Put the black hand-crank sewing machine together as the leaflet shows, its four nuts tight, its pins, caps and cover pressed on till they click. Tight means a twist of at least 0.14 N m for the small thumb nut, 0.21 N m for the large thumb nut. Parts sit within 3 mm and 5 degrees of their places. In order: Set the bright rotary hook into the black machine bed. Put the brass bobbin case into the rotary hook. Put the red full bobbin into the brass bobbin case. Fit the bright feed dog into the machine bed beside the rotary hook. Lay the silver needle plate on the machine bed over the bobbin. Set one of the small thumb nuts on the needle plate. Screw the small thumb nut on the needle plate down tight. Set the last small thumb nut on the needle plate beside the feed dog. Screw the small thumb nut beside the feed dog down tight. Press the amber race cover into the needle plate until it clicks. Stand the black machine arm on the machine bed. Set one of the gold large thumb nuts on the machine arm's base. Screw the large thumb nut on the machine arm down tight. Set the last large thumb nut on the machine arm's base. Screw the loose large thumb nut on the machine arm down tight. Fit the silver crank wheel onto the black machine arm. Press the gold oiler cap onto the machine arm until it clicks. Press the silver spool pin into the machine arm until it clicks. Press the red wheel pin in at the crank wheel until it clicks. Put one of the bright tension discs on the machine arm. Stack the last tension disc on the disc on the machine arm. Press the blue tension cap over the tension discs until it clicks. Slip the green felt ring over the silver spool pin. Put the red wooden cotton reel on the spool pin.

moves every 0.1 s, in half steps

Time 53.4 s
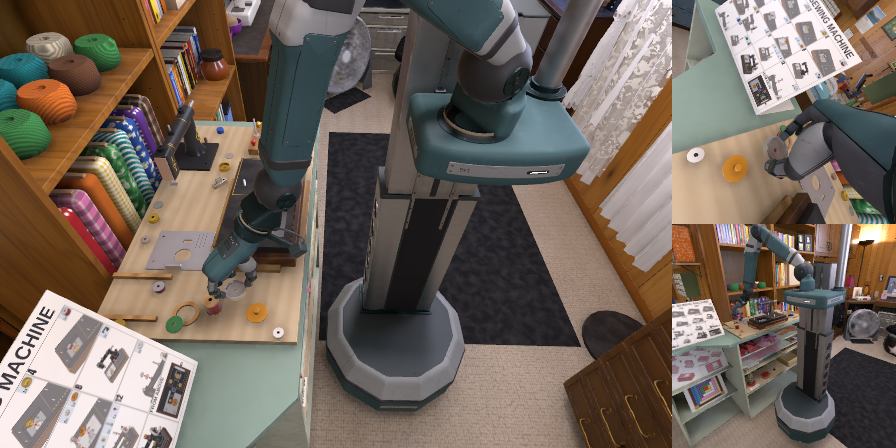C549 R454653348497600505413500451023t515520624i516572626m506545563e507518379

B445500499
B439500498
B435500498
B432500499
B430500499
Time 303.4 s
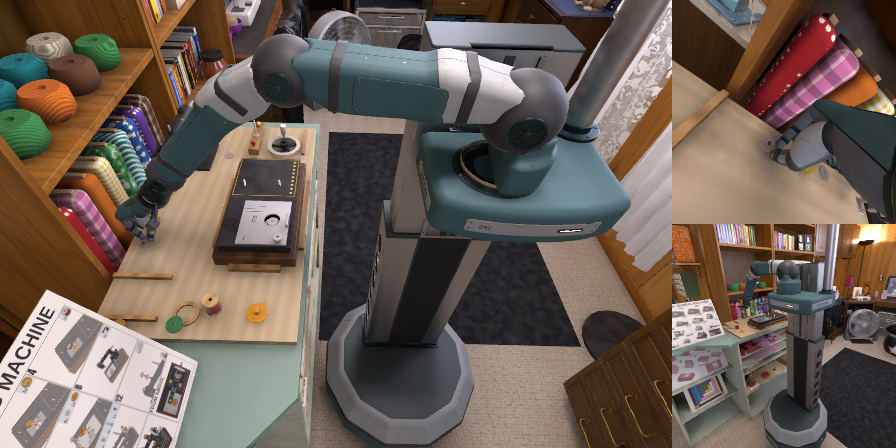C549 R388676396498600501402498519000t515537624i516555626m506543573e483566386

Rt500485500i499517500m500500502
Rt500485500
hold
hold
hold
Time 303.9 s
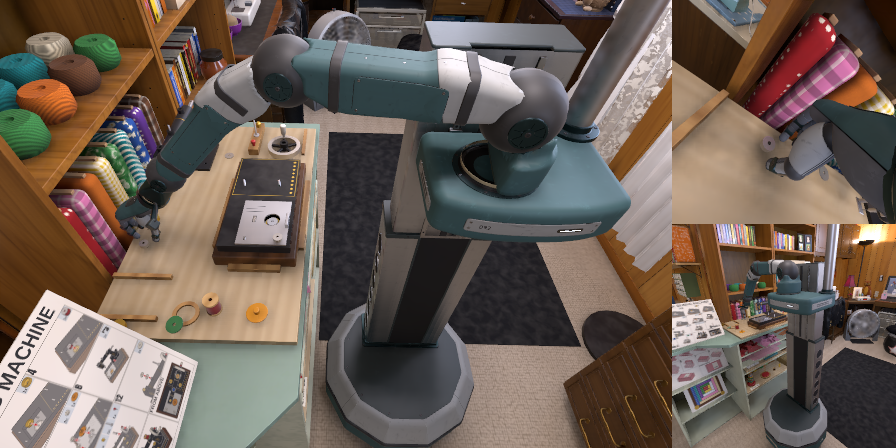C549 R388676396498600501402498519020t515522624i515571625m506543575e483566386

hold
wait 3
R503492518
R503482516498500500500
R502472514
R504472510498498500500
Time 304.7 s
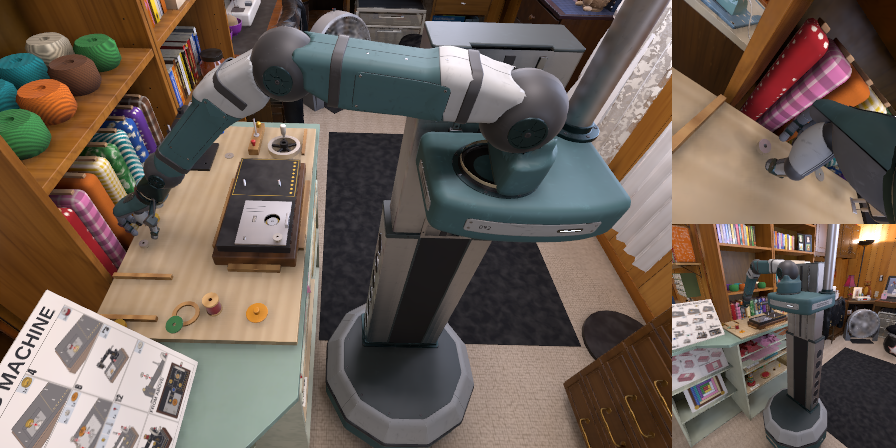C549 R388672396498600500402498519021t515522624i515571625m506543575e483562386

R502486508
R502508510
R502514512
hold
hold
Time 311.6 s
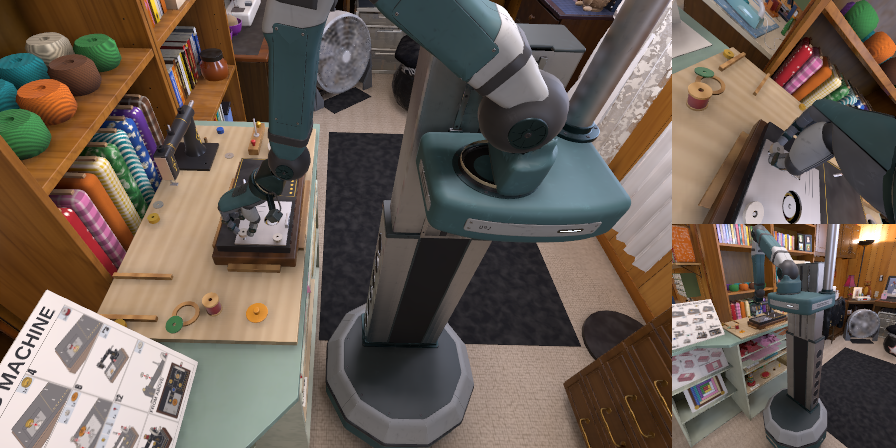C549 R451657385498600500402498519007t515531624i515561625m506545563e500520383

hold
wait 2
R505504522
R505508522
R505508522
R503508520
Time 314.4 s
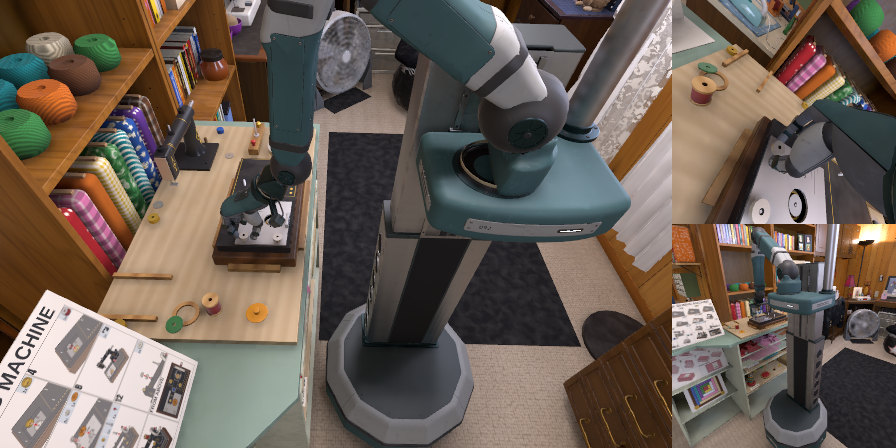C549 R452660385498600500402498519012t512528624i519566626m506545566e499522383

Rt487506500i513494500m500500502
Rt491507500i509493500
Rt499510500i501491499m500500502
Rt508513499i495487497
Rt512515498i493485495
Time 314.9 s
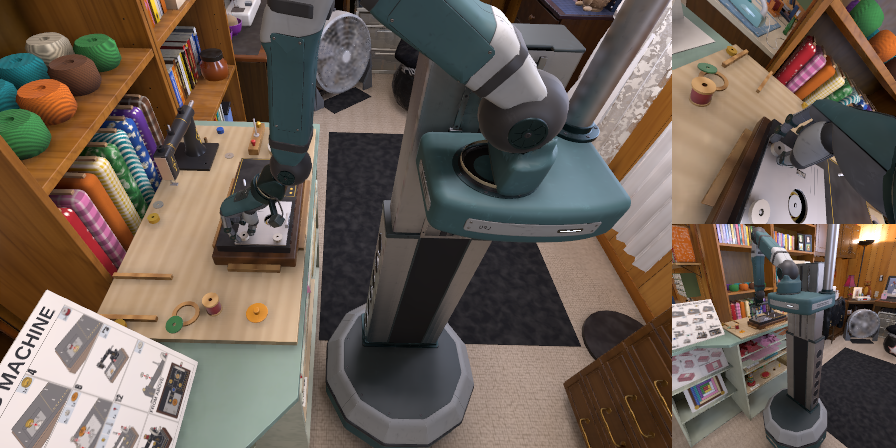C549 R452660385498600500402498519000t504538624i528557626m506545568e499522383

Rt512508499i494489496
Rt512508498
Rt512509497i494489495m500500501
Rt512510496
Rt512512495i494487494
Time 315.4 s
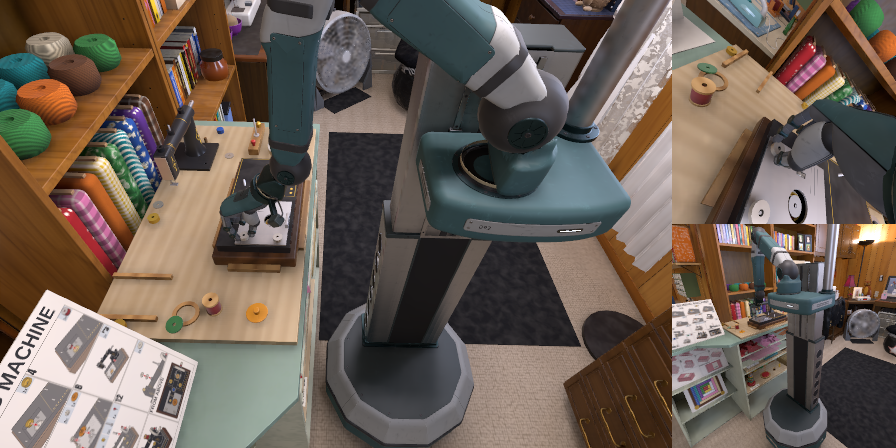C549 R452660385498600500402498519003t508535624i523560626m506545569e499522383

Rt512513495
Ri495485494
Rt510515494
hold
Rt502499500i500501500
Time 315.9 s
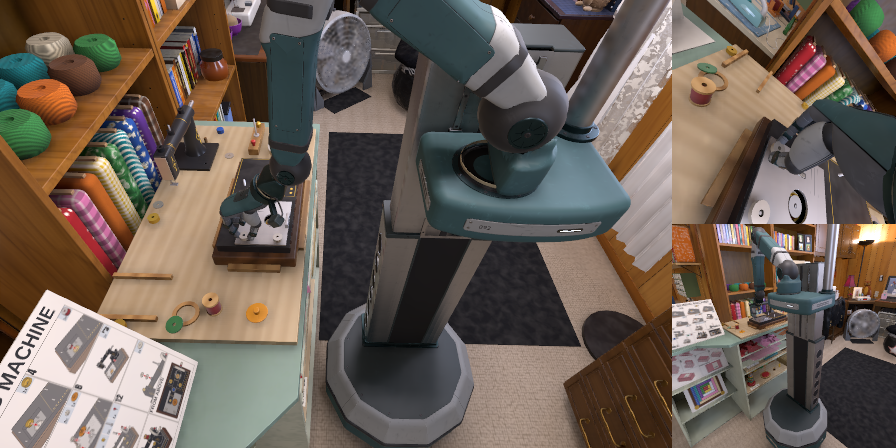C549 R452660385498600500402498519006t516533624i515563626m506545569e499522383

Rt501496500i500503500
Rt500495500i500504500
Rt496496500i503502500
Rt490500500i509499500
Rt486504500i513495500
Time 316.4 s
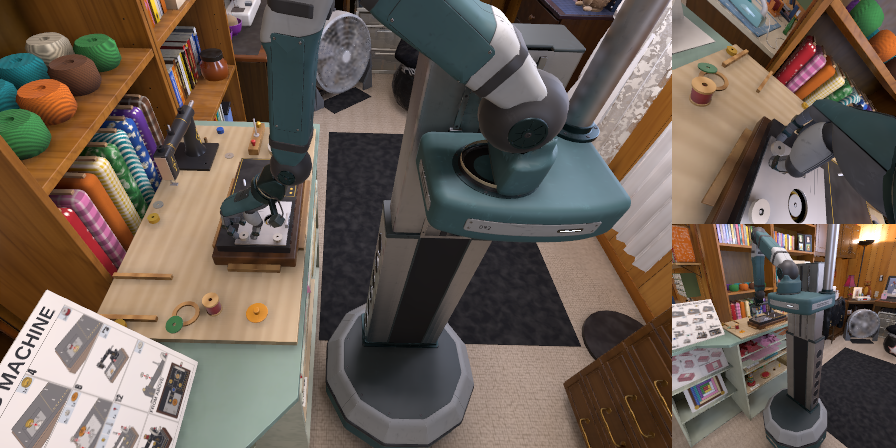C549 R452660385498600500402498519012t510528624i521566626m506545569e499522383

Rt487507500i512493500
Rt495509500i505492499
Rt504512499i497488497
Rt511515498i493485495
Rt513509499i493488496
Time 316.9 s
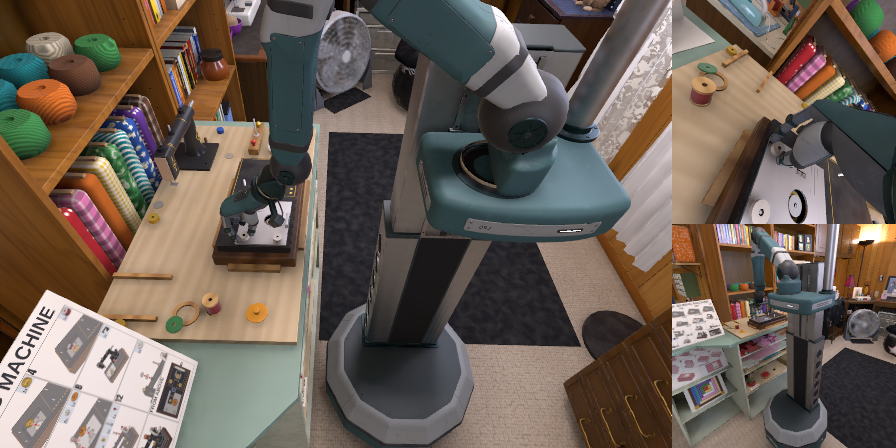C549 R452660385498600500402498519000t504537624i527558625m506545569e499522383

Rt512509498
Rt512509497
Rt512510497i495488495
Rt512512496i495487494
Rt512513495i495487494
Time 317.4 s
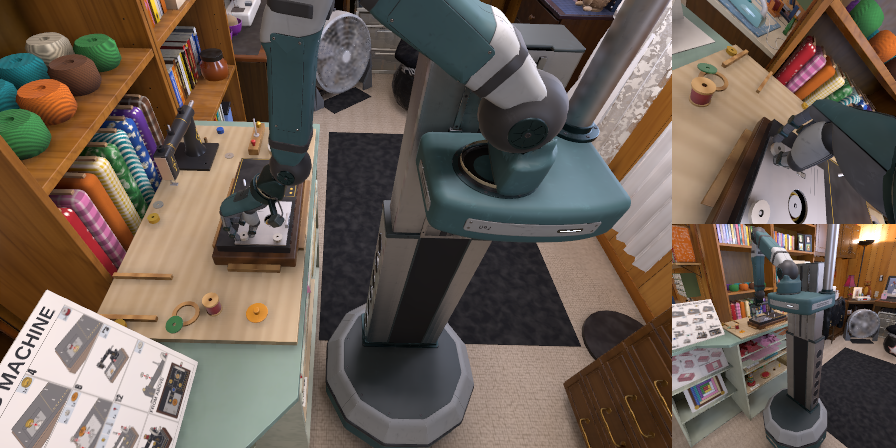C549 R452660384498600500402498519003t508534624i523561626m506545569e499522383

Ri495486494
Rt511515494
hold
Rt504499500i498499500
Rt502497500i499502500
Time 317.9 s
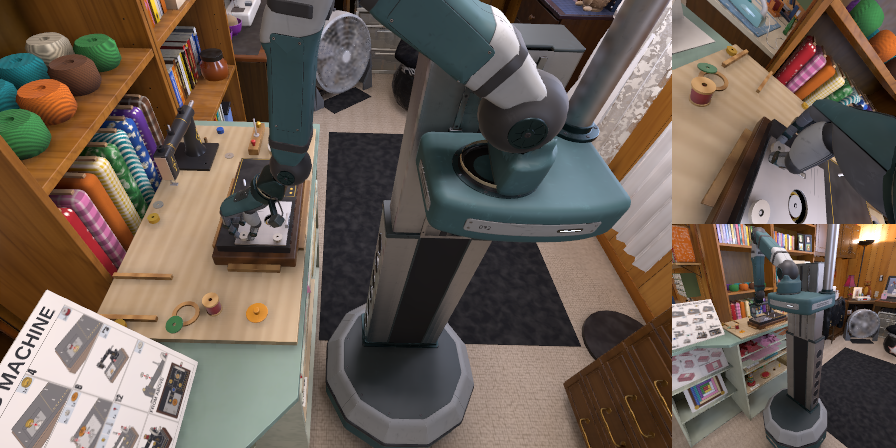C549 R452660385498600500402498519006t516532624i516563626m506545569e499522383

Rt501495500i498504500
Rt498496499i500502499
Rt492498499i506500499
Rt487503500i512497500
Rt486506500i513494500
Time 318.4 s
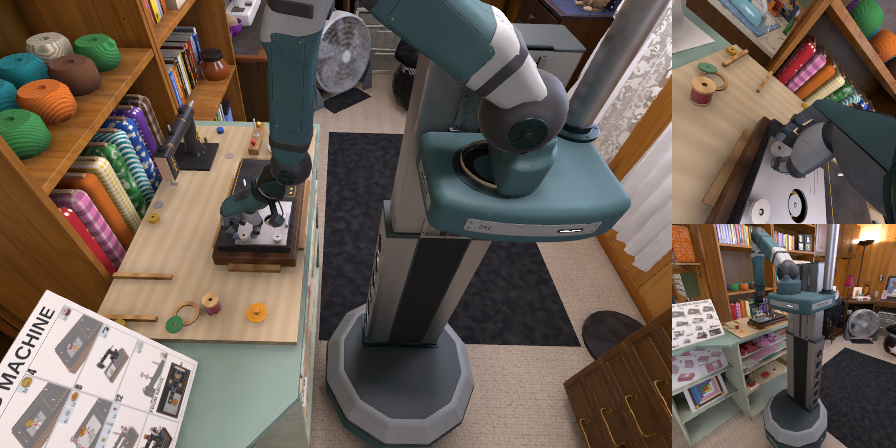C549 R452660385498600500402498519011t507529624i524565626m506545569e499522383

Rt491508500i508492500
Rt501510499i501490498
Rt509514498i495486496
Rt512514498i493485495
Rt512509499i493489496
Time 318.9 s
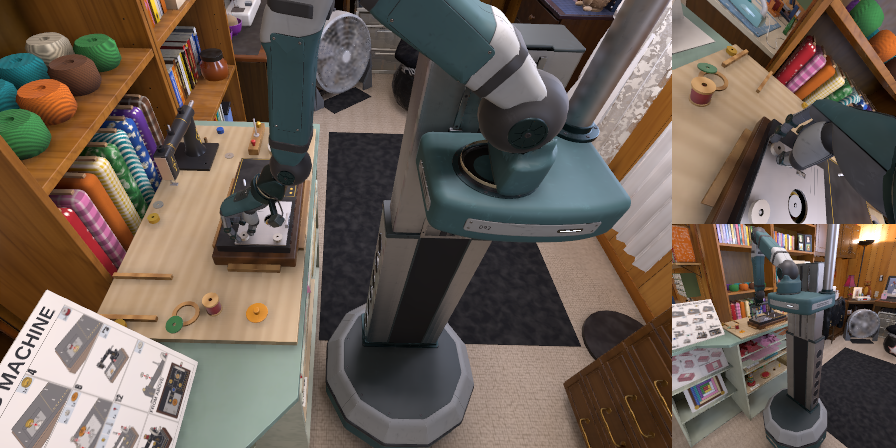C549 R452660385498600500402498519000t504538624i527557625m506545569e499522383

Ri494489496
Rt512509497i494489495
Rt512510497
Rt513512495i495487494
Ri495486494
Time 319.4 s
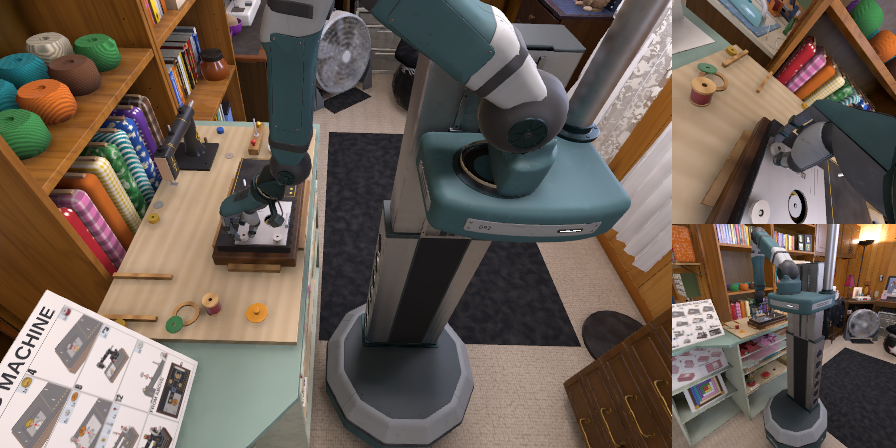C549 R452660384498600500402498519003t508534624i522561626m506545569e499522383

Rt512514494
hold
Ri500484495
Rt502498500i499501500
R505502520t501495500i499504500
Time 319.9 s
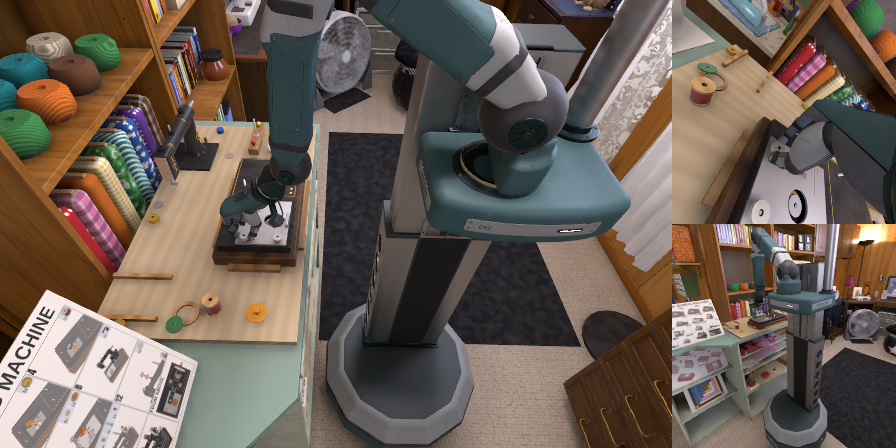C549 R452660385498600500402498519008t516532624i515564626m506545569e499522383

Rt500495500
Rt495497500i504501499
Rt489501500i510498500
Rt485505500i513495500
Rt489507500i511493500
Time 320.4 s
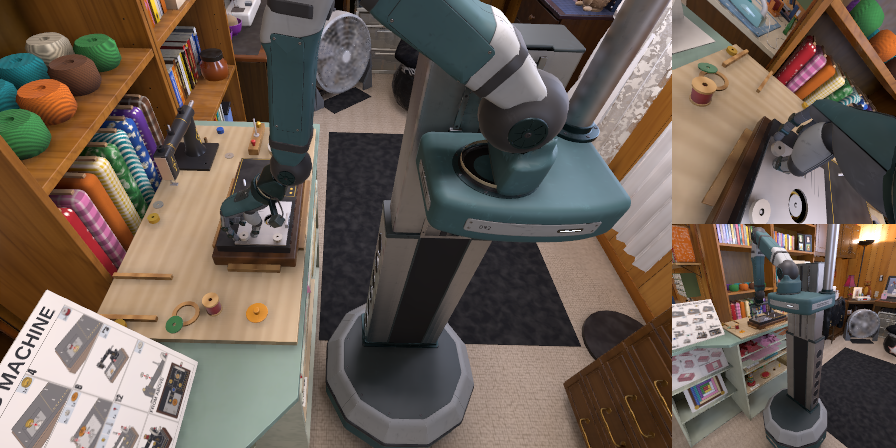C549 R452660384498600500402498519009t504530624i526564626m506545569e499522383

Rt497509500i504491499
Rt506512499i496488497
Rt511515497i493485495
Rt513509499i494488496
Rt512509498i495489496
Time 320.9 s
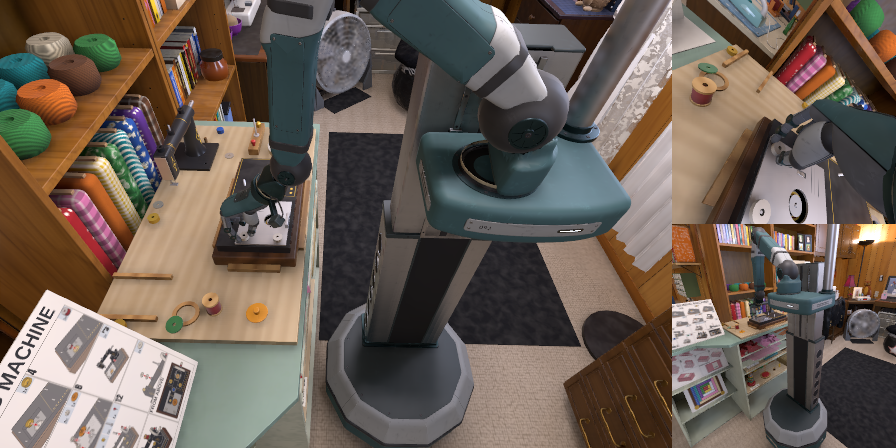C549 R452660384498600500402498519000t505537624i527558626m506545569e499522383

Rt512509498i494489496
Rt512510497i494488495
Rt512512496i494487495
Rt512513495i495487494
Ri495486494
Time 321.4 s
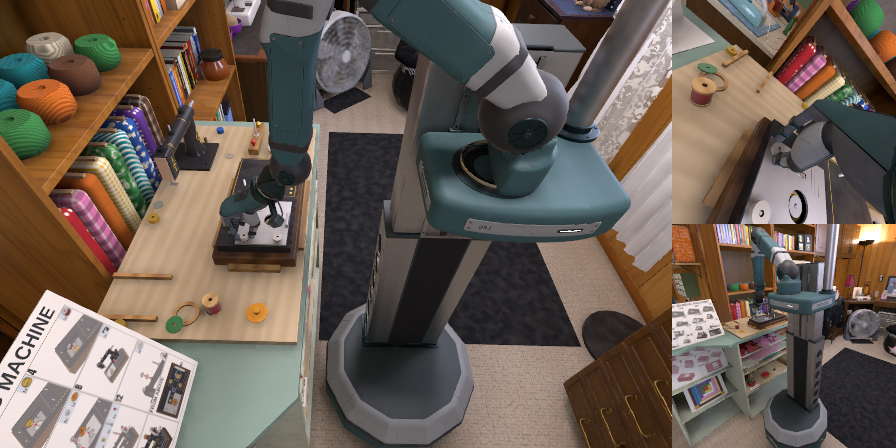C549 R452660384498600500402498519005t510533624i520562626m506545569e499522383

Rt511515494
hold
Rt504499500i499500500
Rt501496500i499503500
Rt500495500i499504500
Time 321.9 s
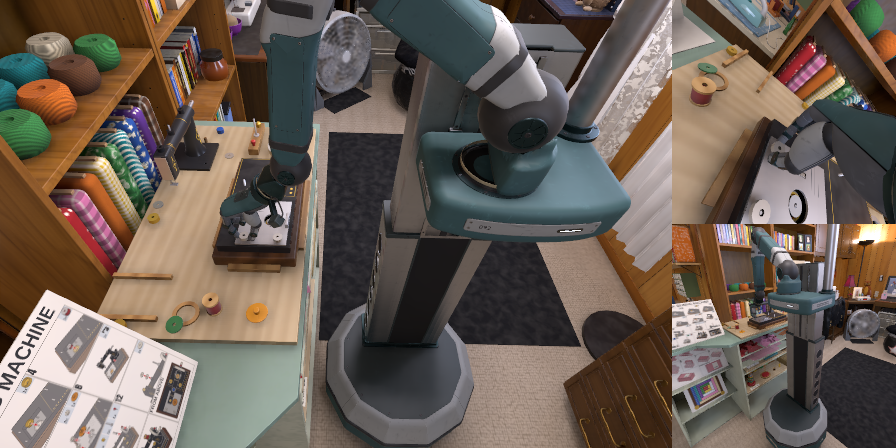C549 R452660384498600500402498519008t516531624i515565626m506545569e499522383

Rt497496499i502502499
Rt491499500i507499500
Rt486503500i512496500
Rt486507500i512493500
Rt493508500i507492499
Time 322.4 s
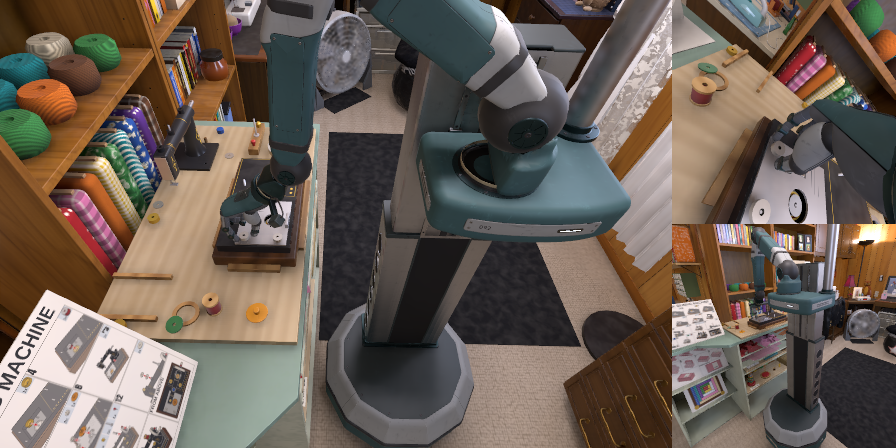C549 R452660384498600500402498519007t502532624i528562626m506545569e499522383

Rt503511499i499489498
Rt510514498i494486496
Rt512514497i493485495
Rt512509499i494489496
Rt513509498
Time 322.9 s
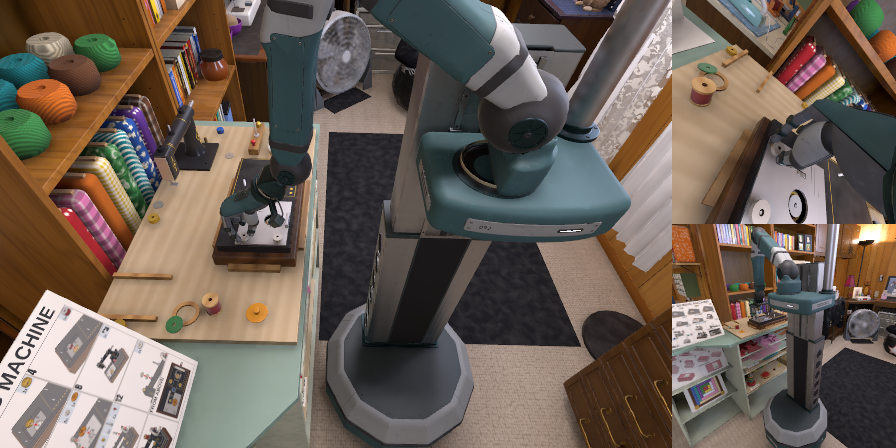C549 R452660384498600500402498519000t505537624i526558626m506545569e499522383

Rt513509497i495488495
Rt513511496i495488494
Ri495487494
Rt512513495i495486494
Rt511515494i496485494
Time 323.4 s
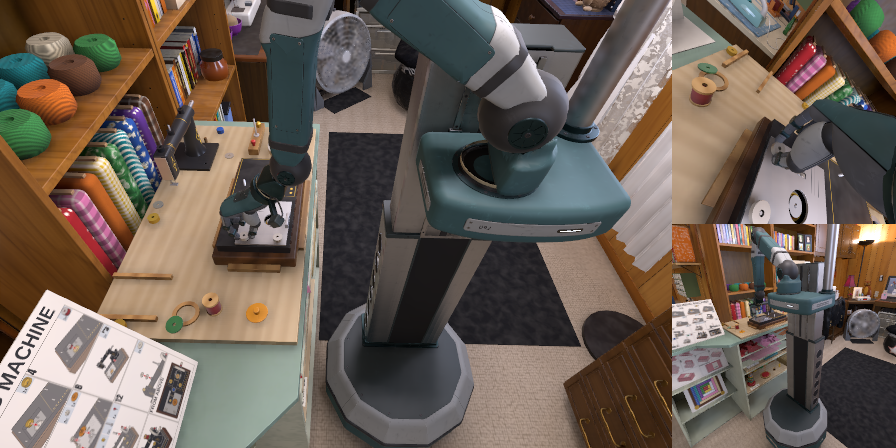C549 R452660384498600500402498519005t511533624i519562626m506545569e499522383

hold
Rt508516494i500484495
Rt502497500i499501500
Rt501495500i499504500
Rt499495500i500503500
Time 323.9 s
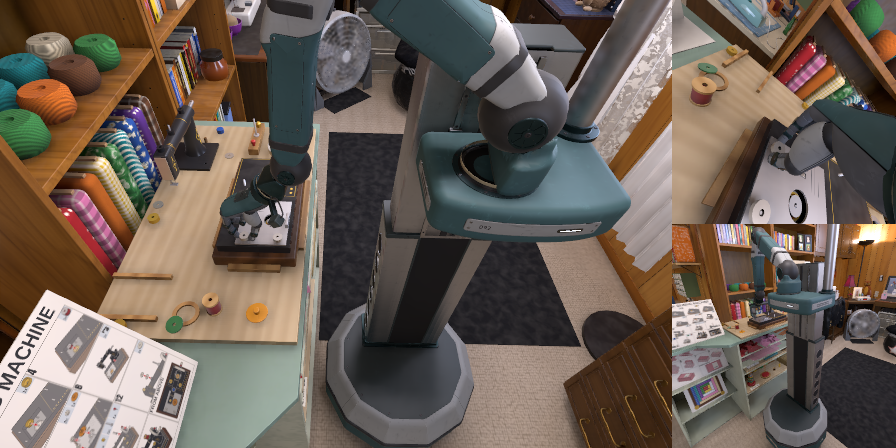C549 R452660384498600500402498519009t516531624i515565626m506545569e499522383

Rt493497500i505501500
Rt488501500i511497500
Rt485506500i513494500
Rt490508500i510493499
Rt499510499i502491498
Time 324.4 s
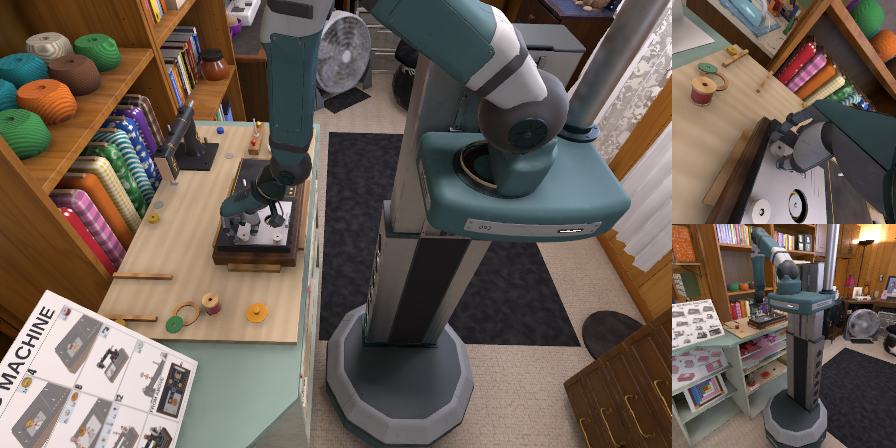C549 R452660384498600500402498519004t501533624i529560626m506545569e499522383

Rt508513498i496487496
Rt512515497i493485495
Rt513509499i494488497
Ri494489496
Rt512509497i494489495
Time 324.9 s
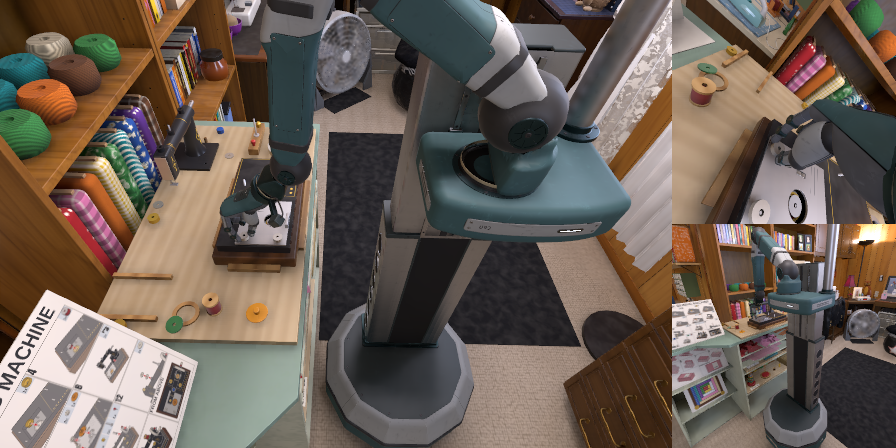C549 R452660385498600500402498519000t506536625i526558626m506545569e499522383

Rt512511496i494488494
Rt512512495i494487494
Rt512513495
Rt512514495i496485495
hold
